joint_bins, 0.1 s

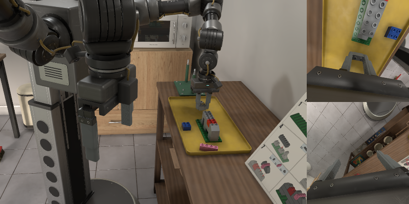R joints -20 134 22 109 -70 36 132, 429 -468 322, 0 0 -100, 0 100 0, 110. L joints 103 29 -122 115 -62 0 -66, 466 219 59, 0 0 -100, -85 -52 0, 31. Torso joints 728. Base. Camera 646 -823 603, -32 83 -46, 92 38 4

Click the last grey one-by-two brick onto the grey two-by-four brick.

127 128 128 127 128 128 128 255 132 123 132 124 125 135 128 1 128 128 128 128
